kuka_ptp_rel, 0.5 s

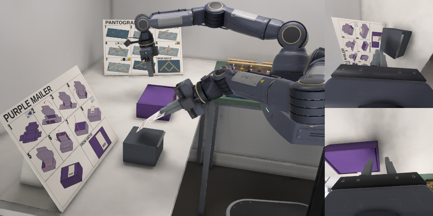R joints 22 75 50 38 -66 94 15, 623 -292 123, -21 2 -98, -9 -100 0, 36. L joints 63 68 71 125 -147 52 -15, 537 215 174, 81 -13 -57, -57 9 -82, 0. Torso joints 529. Base. Camera 495 1274 677, 4 -91 -42, -100 -7 4

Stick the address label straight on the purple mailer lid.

L: PTP_REL {A1 -9.59, A2 5.71, A3 -0.86, A4 0.61, A5 -3.31, A6 11.12, A7 4.28}
